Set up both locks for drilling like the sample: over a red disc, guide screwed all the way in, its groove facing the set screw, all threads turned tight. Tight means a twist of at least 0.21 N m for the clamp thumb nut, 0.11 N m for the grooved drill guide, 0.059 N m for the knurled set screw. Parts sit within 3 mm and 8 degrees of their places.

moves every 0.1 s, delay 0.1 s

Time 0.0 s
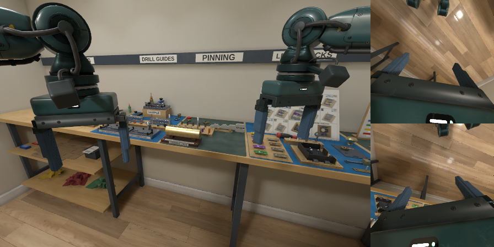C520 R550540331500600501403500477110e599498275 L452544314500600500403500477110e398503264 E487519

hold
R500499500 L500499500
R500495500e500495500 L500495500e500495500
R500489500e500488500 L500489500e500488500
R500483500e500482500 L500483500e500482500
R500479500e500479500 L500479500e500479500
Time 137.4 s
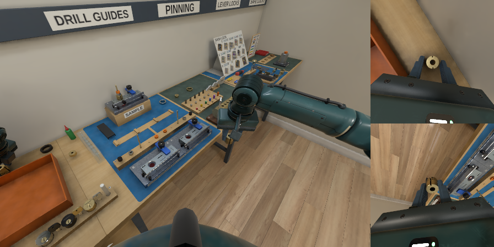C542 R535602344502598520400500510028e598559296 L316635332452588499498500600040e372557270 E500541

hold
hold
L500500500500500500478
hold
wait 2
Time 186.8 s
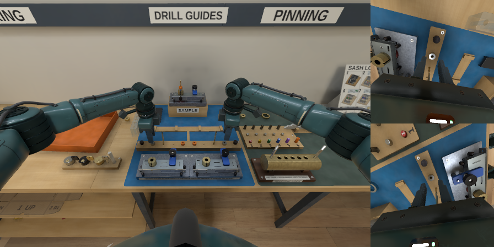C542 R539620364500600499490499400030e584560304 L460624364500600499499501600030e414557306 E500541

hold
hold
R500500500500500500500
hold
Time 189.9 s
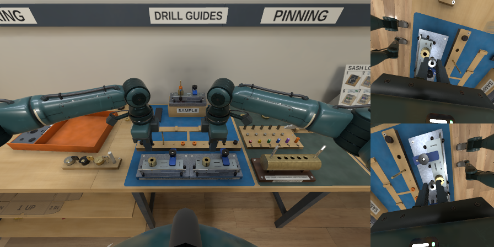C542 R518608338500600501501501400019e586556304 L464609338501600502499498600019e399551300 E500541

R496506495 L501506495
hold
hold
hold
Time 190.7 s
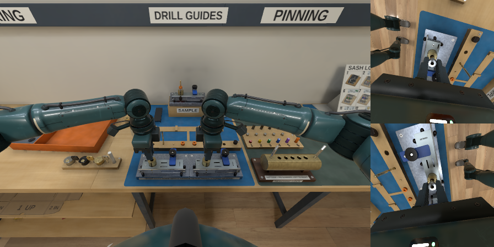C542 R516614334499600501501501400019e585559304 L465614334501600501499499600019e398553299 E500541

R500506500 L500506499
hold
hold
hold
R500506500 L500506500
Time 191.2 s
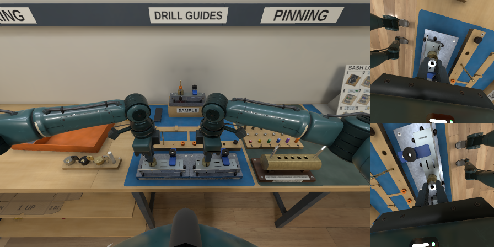C542 R515616334499600502501502400019e585560304 L465616334502600502499498600019e398555299 E500541

R500512500500500500511 L500511500500500500511
R500510500 L500510500
hold
R499500500
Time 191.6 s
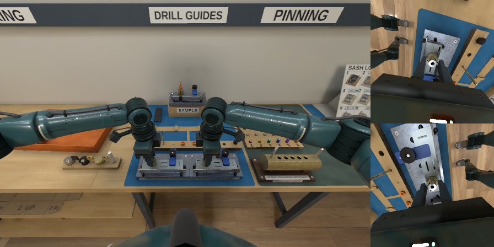C542 R516619334499600502501502400030e585562303 L465620334502600502499498600030e398556299 E500541

R499498500 L500497500
R500487501 L500486501
R502475503 L503474504
R508468513500500500497 L514470515499500500497
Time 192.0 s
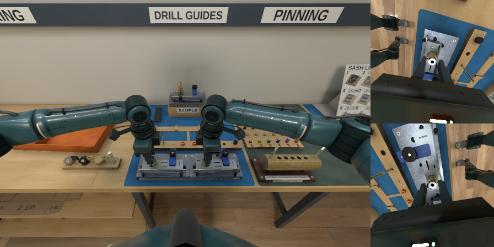C542 R515616334499600502501502400030e585561303 L465616334502600502499498600030e398555299 E500541

R516469525499500499497 L526475528499500501497
R523480536 L535486538
R524494539499500500500 L538496541
R519506531499500500500 L539503542500500501500e556498517
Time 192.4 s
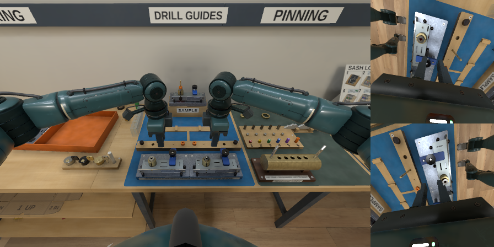C542 R522605346500600501501501400027e585555304 L476607346501600500499500600027e409551305 E500541

R512510520 L538509540e560499514
R506508509 L532523534
L524535526500500500500
L513537515
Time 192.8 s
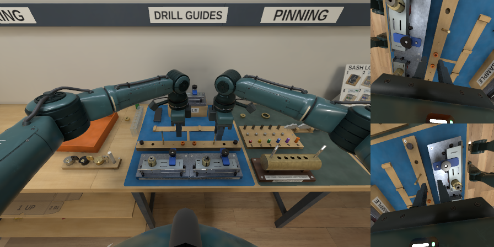C542 R527608353500600500501500400027e584555305 L490613362500600499499501600027e433552311 E500541

L505530506
L500518502
hold
R500501500
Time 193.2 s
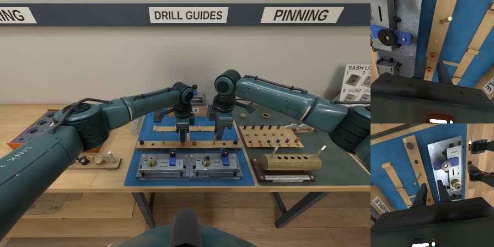C542 R527608353500600500501500400027e584555305 L493624364500600499499501600027e442558310 E500541

hold
hold
L500500500
L500505500
L500515500
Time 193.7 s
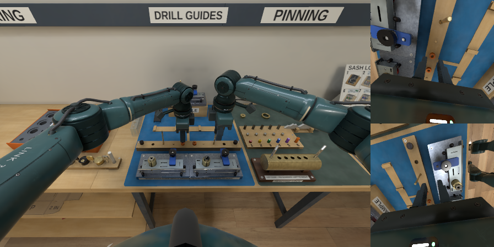C542 R527608353500600500501500400027e584556305 L493624364500600500499500600027e442558310 E500541

L500521500
L499521500
L500515500
hold
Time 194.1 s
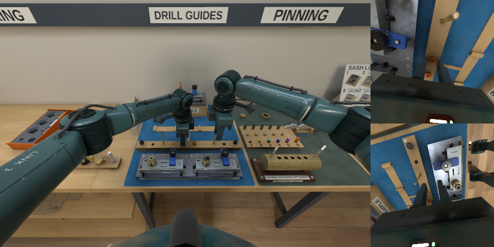C542 R527608353500600500501500400027e584556305 L493631364500600500499500600027e444562309 E500541

hold
L500500500
hold
L500500500500500500482
hold
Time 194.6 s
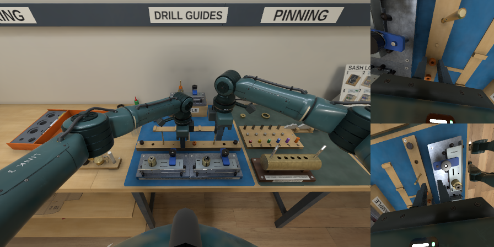C542 R527608353500600500501500400027e584556305 L493633364500600500499500600027e444563309 E500541

hold
hold
L500493500
L499480500
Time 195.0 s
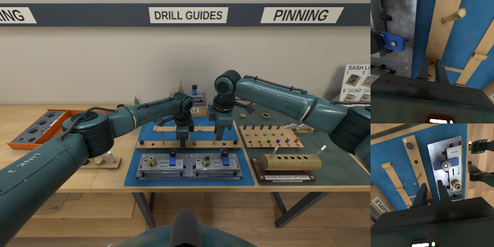C542 R527608353500600500501500400027e584556305 L493633364500600500499500600017e444563309 E500541

L496465497e484480505
L492456492e474474504
R493503504 L484455483500500500500
R480510511 L476462473
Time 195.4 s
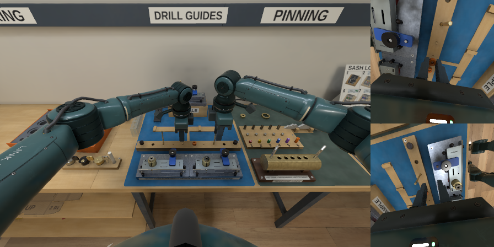C542 R527608353500600500501500400027e584556305 L491620363500600500499500600017e438556311 E500541

R466518518 L468475466
R456526522e448507513 L463487461
R459528521 L462496459
R471526515 L464500459500500500500
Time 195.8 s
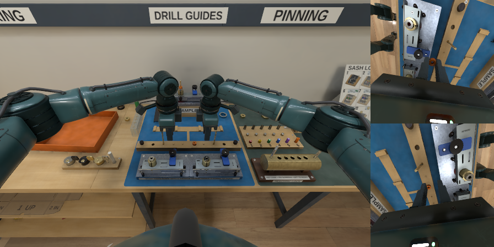C542 R514615360500600499501499400027e570558309 L479608350500600501499499600017e416551308 E500541

R485520509 L470504465
R494510504 L478507474
L487509485
L494507494
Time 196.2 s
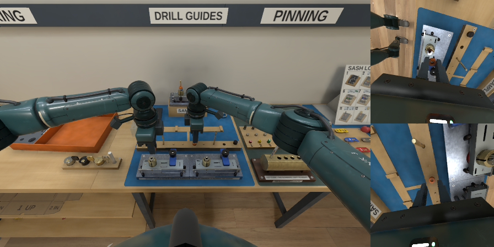C542 R506623364500600500501500400027e558561310 L467609335501600501499499600017e400552301 E500541

L499504499
L500502500
hold
hold
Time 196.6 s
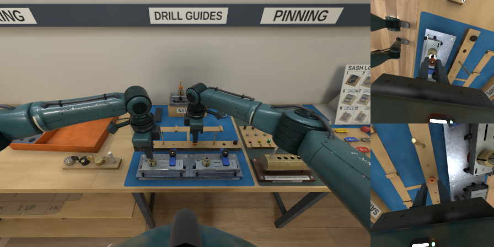C542 R506623364500600500501500400027e558561310 L465611334500600501499499600017e398553300 E500541

R500509500 L500508500
R500519501 L500514501
R500522500 L500515501
R500518500 L500511500
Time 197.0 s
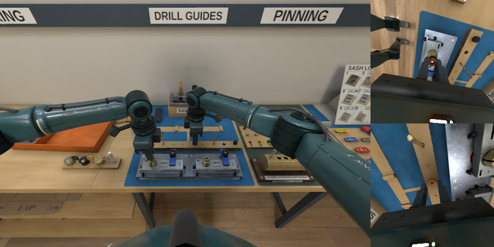C542 R506628364500600500501500400027e557563310 L465615334500600501499499600017e399554299 E500541

R500511500 L500507499
hold
hold
hold
R500500500500500500482 L500501500500500500511
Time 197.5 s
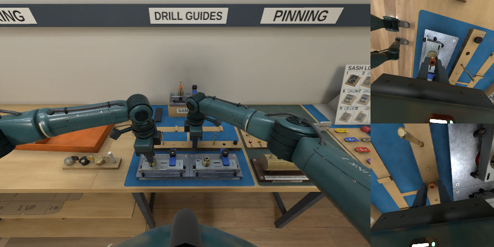C542 R506632364500600500501500400027e555565309 L465617334500600501499499600017e399556299 E500541

hold
hold
hold
hold
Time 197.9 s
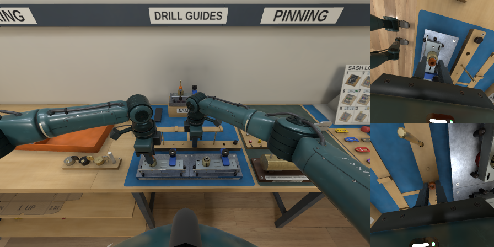C542 R506632364500600500501500400017e555565309 L465617334500600501499499600028e399556299 E500541

hold
R500492500 L500491501
R500478500 L501476504e501486503
R501462496 L503470517500500500492e507482507
R504452489e521478504 L507475536
R508454478500500500500e531479501 L511485551499500500500
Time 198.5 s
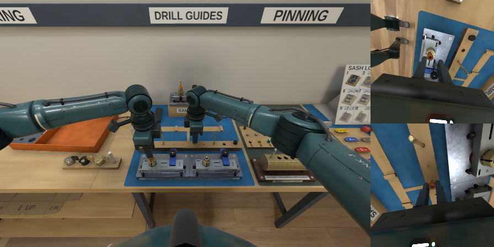C542 R506624364500600500501500400017e558562310 L466610337500600501499499600028e400551301 E500541

R512463464e540485496 L513493559
R515478452e544494491 L512502552
R516491446 L508509537
R514501452499500500500 L504511521
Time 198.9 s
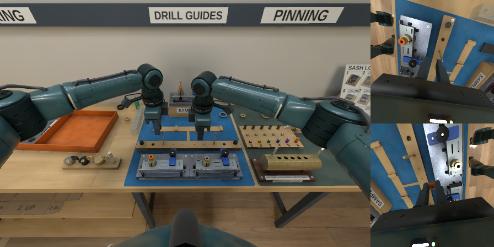C542 R511608350500600501501501400017e574555309 L470606358501600500499500600020e415549308 E500541

R510507465 L501507509
R506509479
R502507490
R500505497
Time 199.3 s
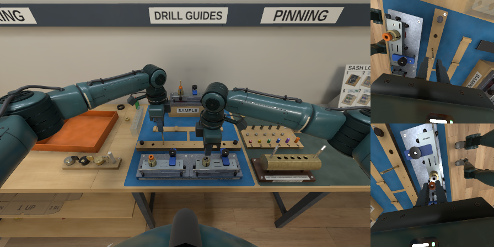C542 R515610335500600501501501400017e584558304 L471609364500600500499500600020e420550309 E500541

R500502500
hold
hold
R500507501 L500511501499500500500
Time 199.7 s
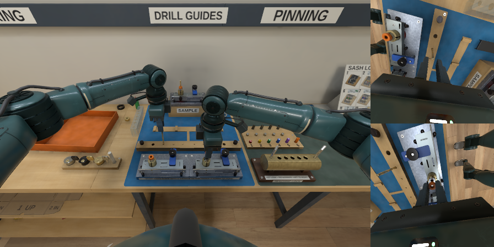C542 R515611334500600500501500400017e584558304 L471609364500600500499500600020e420550309 E500541

R500514500 L501521502
R500516500 L501526502
R500511500501500500500 L501522501
R499506500 L500513500
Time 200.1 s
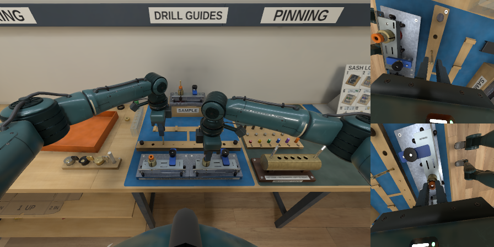C542 R516616334500600500501500400017e584560304 L471617365500600499499501600020e422554309 E500541

L500505499500500500500
R500501500 L500500500
L500500500
R500501500500500500511 L500500500500500500480
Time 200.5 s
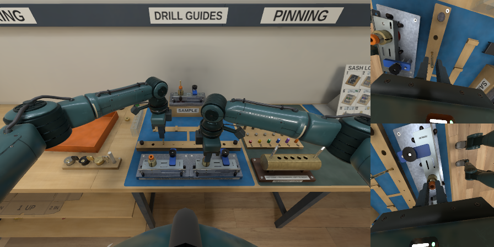C542 R515616334500600501501501400017e584561304 L471619365500600499499501600020e422556309 E500541

hold
hold
hold
hold
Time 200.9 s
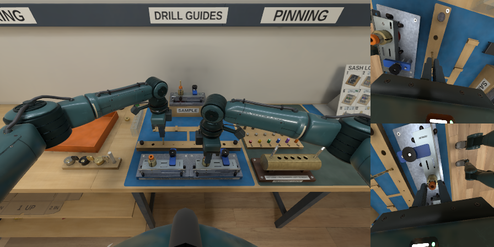C542 R515617334500600501501501400028e584561304 L471619364500600499499501600005e422556309 E500541

hold
R501497500 L500497501
R501483502 L500483501
R504470509500500500492 L500466500
R511471527 L499450495e491474501
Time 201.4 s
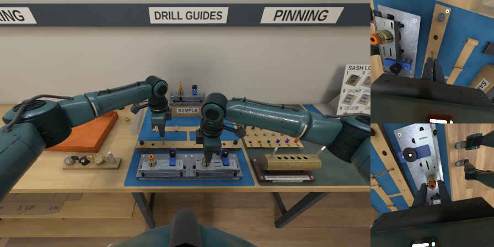C542 R516614334500600501501501400028e584560304 L471617364500600499499501600005e422554309 E500541

R519481546499500500500 L497443488501500500500e485471499
R523492556 L494448475e475475494
R523498557 L491459460501500499500e464483488
R518506544500500499500 L488477447e460490484
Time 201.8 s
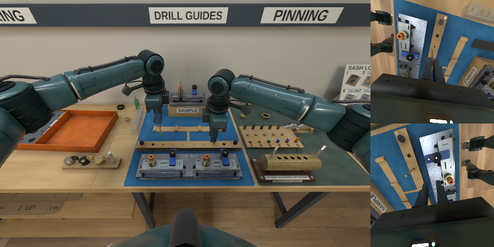C542 R522605351499600500501500400020e582554306 L470595359500600501499499600005e415544308 E500541

R512510529 L488491443500500499500
R506510515 L490504451
L493508467
L497509483499500500500
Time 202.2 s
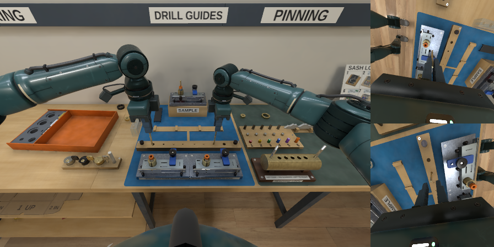C542 R528608364500600499501499400020e577554308 L466589338502600503499497600005e400542301 E500541

L499506494
L500503499
hold
hold
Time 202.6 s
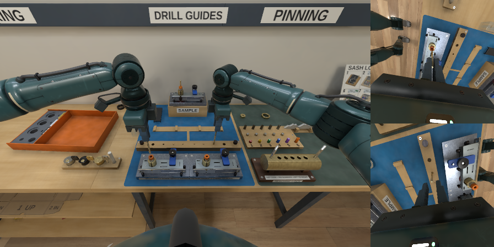C542 R528608364500600500501500400020e577554308 L465592334502600502499498600005e397543300 E500541

R501510500499500500500 L501508500499500500500
R501521501498500501500 L501514500
R501525501 L501514500499500500500
R500522500 L500510500
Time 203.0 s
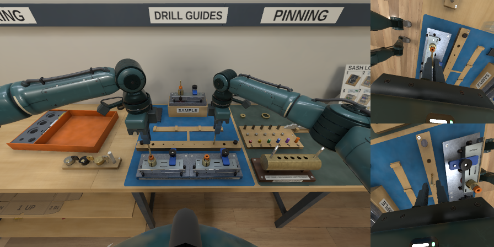C542 R528614365500600498501498400020e576556308 L465595334502600501499499600005e398545300 E500541

R500513499 L500508500
L500507500
L500507500
L500507500
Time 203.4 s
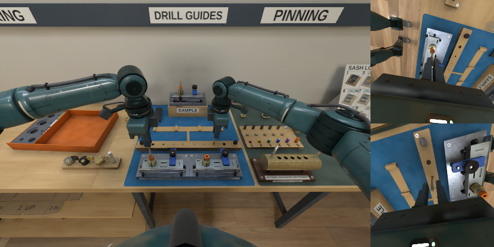C542 R528618365499600498501498400020e575559307 L466599334502600500499500600005e398547300 E500541

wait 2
L500500500
hold
R500500500500500500480
hold
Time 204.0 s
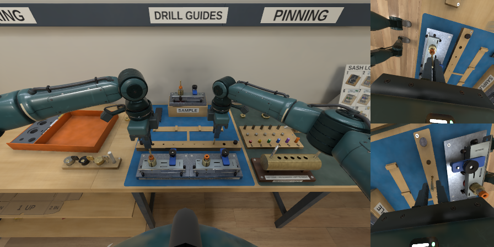C542 R528618365499600498501498400020e576559307 L466600334502600500499500600005e398548300 E500541

hold
hold
hold
hold
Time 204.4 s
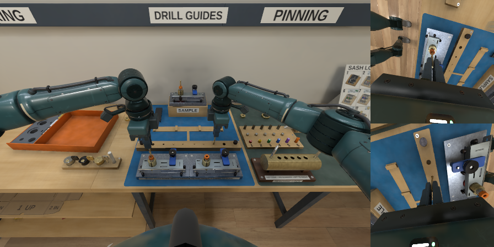C542 R528618365499600498501498400005e576559307 L466600334502600500499500600005e398548300 E500541

R500497500
R500483500e502488502
R499465500
R498449495501500500500
R495443487
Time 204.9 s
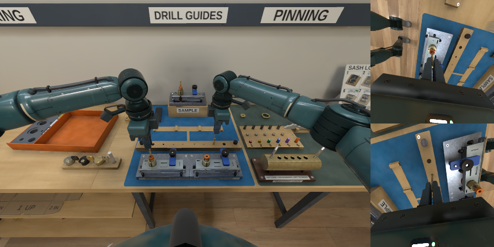C542 R528611365499600499501499400005e576555308 L466600334502600500499500600005e398548300 E500541

R489448474501500499500
R483460460
R479477449e512491496
R478492445500500500500
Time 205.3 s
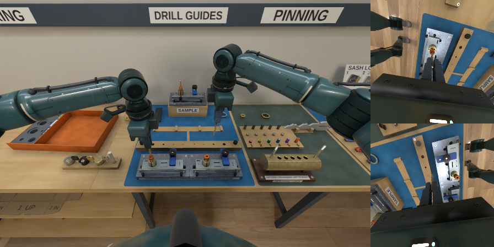C542 R524590354500600501502501400005e581547307 L466600334502600500499500600005e398548300 E500541

R481504454
R486509467500500500500
R492508483
R497506494
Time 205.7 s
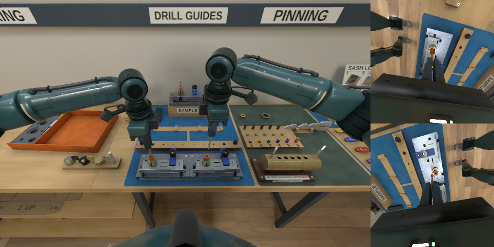C542 R516590336501600502502502400005e584548306 L466600334502600500499500600005e398548300 E500541

hold
hold
hold
R499507499
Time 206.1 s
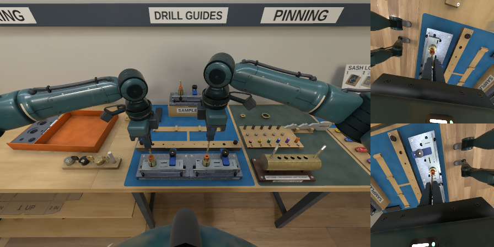C542 R516591334501600501502501400005e584549306 L466600334502600500499500600005e398548300 E500541

R499514499499500500500
R499515499
R500510500
R500508500
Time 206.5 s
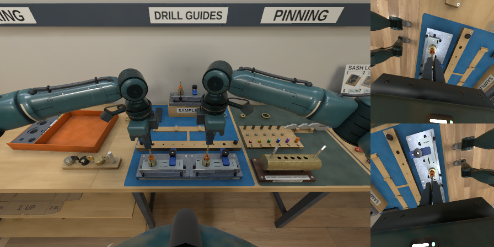C542 R515596334501600500501500400005e584551306 L466600334502600500499500600005e398548300 E500541

R500507500
R500507500
R500506500
R500505500
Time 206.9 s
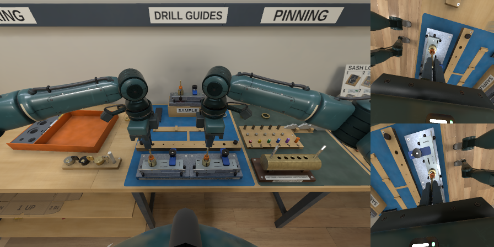C542 R515599334501600500502500400005e584552306 L466600334502600500499500600005e398548300 E500541

R500502500
hold
hold
R500507500 L500508500
R500516500 L500516500
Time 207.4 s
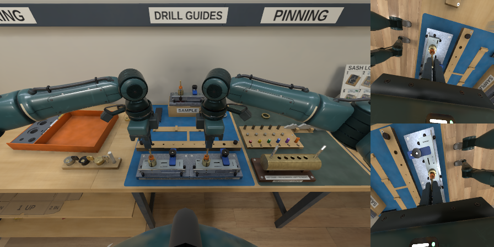C542 R515600334501600500502500400005e584553305 L466600334502600500499500600005e398548300 E500541

R500523500 L500522500
R500523500 L501523500
R500521499 L500521499
R500516500500500500515 L500517500500500499515
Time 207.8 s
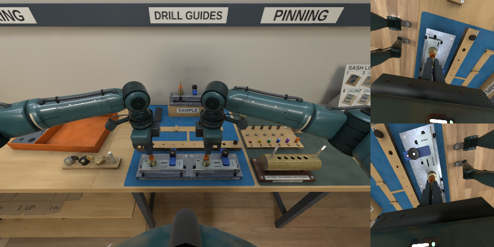C542 R515609334501600500502500400005e584557305 L466610334501600500499500600005e398551299 E500541

R500510500 L500510500
L500503500500500500500
hold
R500497500500500500508 L500497500500500500508
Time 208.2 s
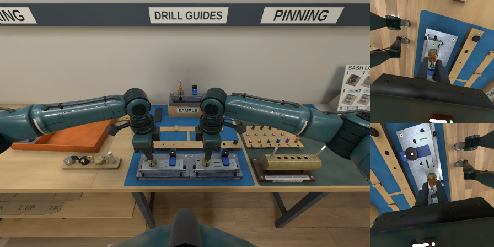C542 R515612334501600500502500400020e584559304 L466613334502600500499500600020e398554299 E500541

R500483500e503489501 L500486500
R504470504 L498473503
R520473517 L492468515
R537486531 L484473529500500501500e499483501
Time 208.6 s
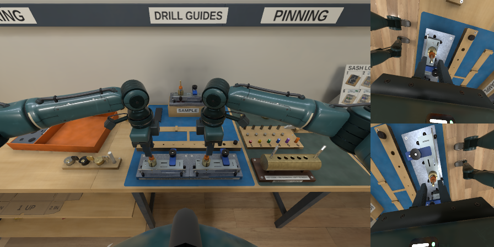C542 R517604335501600500502500400028e584556305 L465606335502600500499500600028e398551299 E500541

R548496540 L477485541
R549500542 L473497547
R548506541 L472512547
R546513539500500500500 L475525543500500501500
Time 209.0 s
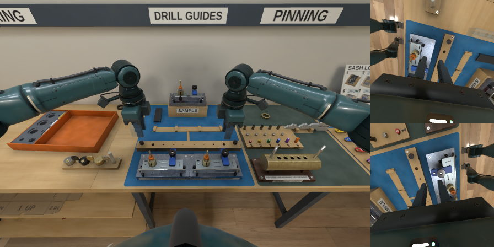C542 R536603352501600500502500400028e591553302 L455601352502600500499500600028e399547300 E500541

R539529532 L482538532
R530541524 L489547520
R517543513 L495543509e508516502
R506534506501500500500 L498531502
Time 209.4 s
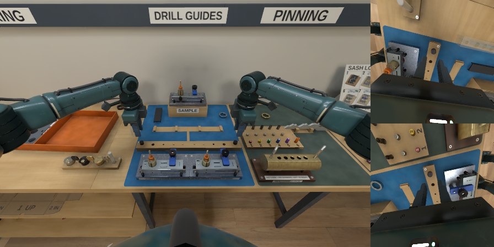C542 R551615364500600499501499400028e591556301 L448617363501600499499501600028e404553303 E500541

R500520501 L500516500
hold
L500501500
hold
